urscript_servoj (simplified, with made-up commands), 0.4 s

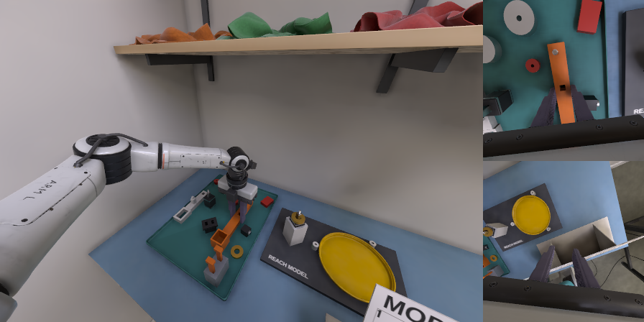R joints 142 64 -108 115 -57 108 -87, 334 -299 323, 0 0 -100, -65 -76 1, 40. L joints 90 29 -106 79 -87 74 -142, 535 172 21, 0 0 -100, -19 -98 0, 32. Torso joints 340. Base. Camera 155 29 530, 80 27 -54, 32 -95 0
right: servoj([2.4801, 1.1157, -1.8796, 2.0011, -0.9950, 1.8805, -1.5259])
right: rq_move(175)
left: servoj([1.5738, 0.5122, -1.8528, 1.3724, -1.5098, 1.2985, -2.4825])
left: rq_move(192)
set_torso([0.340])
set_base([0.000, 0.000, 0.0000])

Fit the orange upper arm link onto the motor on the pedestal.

left: servoj([1.6830, 0.5215, -1.8098, 1.4760, -1.4560, 1.3966, -2.0378])
left: rq_move(255)
set_base([0.000, 0.000, -0.0001])
